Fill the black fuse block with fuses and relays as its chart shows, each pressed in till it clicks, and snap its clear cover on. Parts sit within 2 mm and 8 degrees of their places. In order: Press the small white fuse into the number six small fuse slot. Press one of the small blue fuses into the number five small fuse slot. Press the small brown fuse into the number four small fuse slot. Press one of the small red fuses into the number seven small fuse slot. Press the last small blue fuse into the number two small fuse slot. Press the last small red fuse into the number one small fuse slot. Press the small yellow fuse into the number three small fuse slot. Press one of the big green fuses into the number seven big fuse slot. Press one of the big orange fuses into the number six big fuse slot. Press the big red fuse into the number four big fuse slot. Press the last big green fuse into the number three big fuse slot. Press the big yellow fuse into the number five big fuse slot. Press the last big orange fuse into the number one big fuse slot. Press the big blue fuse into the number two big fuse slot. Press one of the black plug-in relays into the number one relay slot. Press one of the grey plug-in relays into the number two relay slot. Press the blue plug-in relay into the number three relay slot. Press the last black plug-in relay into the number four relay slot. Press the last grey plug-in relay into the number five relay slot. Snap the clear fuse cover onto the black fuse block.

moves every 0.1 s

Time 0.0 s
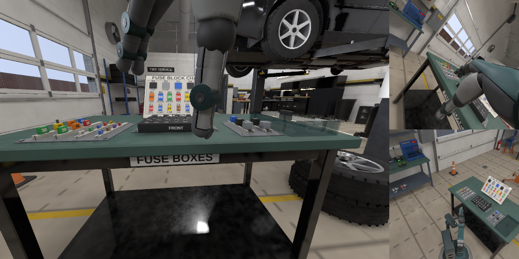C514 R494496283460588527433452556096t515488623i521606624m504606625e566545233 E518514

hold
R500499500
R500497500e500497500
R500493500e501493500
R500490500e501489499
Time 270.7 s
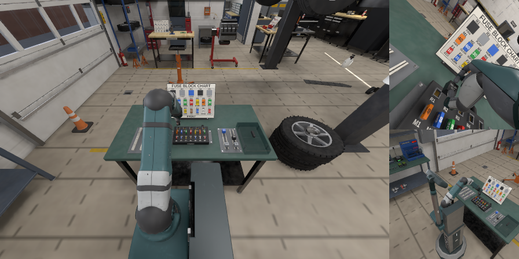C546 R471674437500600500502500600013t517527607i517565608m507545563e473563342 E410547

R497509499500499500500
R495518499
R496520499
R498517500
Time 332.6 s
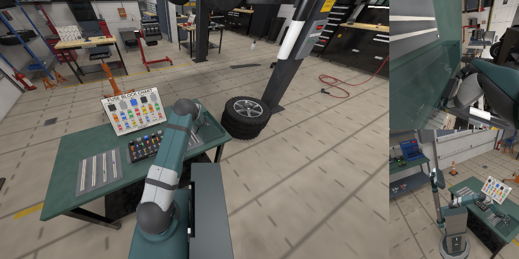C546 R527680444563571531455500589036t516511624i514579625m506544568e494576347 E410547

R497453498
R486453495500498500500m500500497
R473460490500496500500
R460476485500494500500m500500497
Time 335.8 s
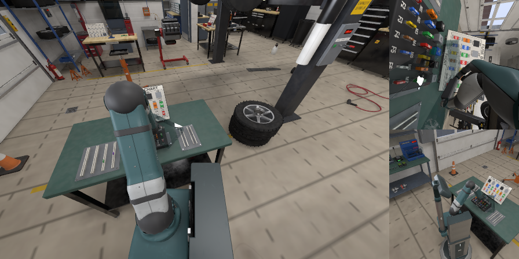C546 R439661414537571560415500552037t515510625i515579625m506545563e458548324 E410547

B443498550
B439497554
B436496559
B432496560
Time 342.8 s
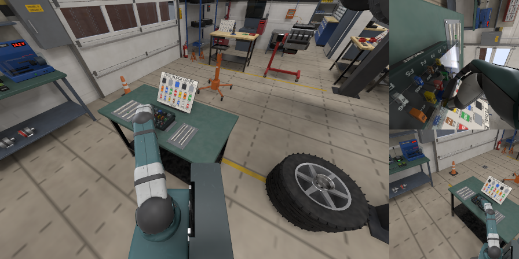C546 R417678473535571561413499550036t514511625i514579625m506545563e448597355 E410547

R500507499t503531494i505468492
R500510499t503534493i505466490
R500513498i505465490
R499516498t504534493
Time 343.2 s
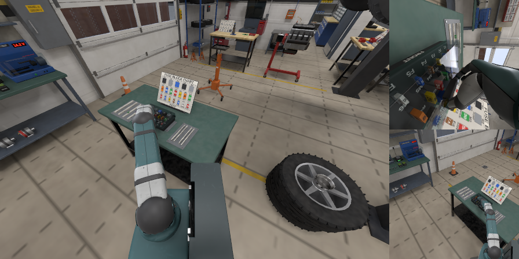C546 R417678474535570562413498550036t513511624i515579625m506545563e448597355 E410547

R499519498
R499522498t505534492
R498525498
R498526498
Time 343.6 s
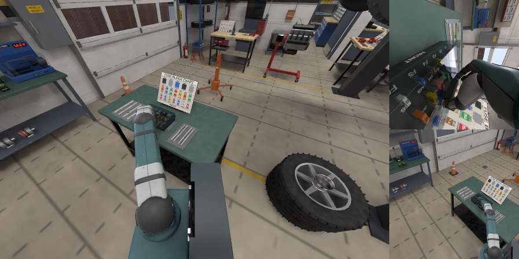C546 R417679474534570563413497550035t510512624i514580625m506545563e448598357 E410547

R498526498
hold
hold
R499513500t504517498i503481497
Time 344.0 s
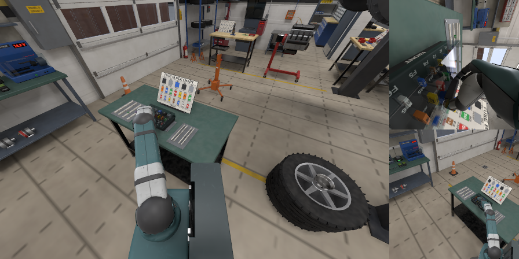C546 R416679474534570563413497550035t510512623i513580625m506545563e447599357 E410547

R500503501t501500500i500500501
R500498501t500497500i500502500
R500496501t499496500i500503500
R500496501t500490500i500509499m500499503
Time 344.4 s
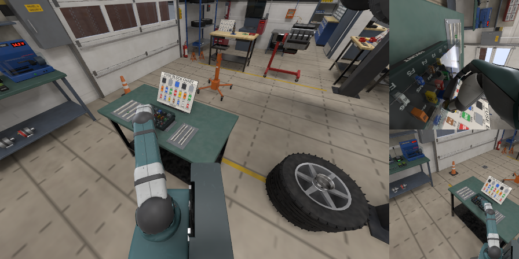C546 R417678473535571561413499550041t510508623i513584625m506545563e448597354 E410547

R499495500t503486500i502516499m500499506
R499486499t504490501i502511500m500500506
R500475498m500500506
R502464493t502500501i500499501m500500506
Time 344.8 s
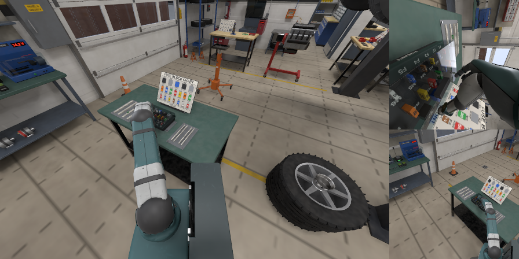C546 R417671472535571561413500550059t514497624i515597625m506544571e448593353 E410547

R504458485i500499500
R508465471t501501500
R512477459
R514485453
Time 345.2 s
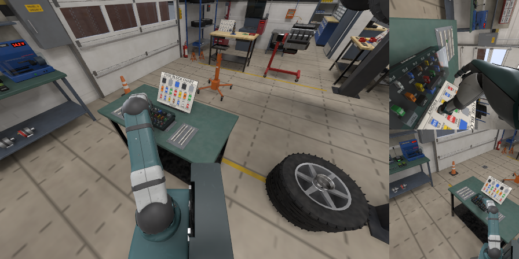C546 R421657459535571562413499550057t515498624i515596625m506544574e451573345 E410547

R514488451
R514489451
R514490452499500500500
R513492457
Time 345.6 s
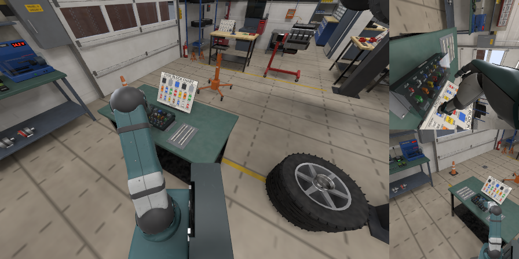C546 R426653438534571562413499549057t515498624i515596625m506544574e454556333 E410547

R511493465
R508495474
R506497481
R503498490
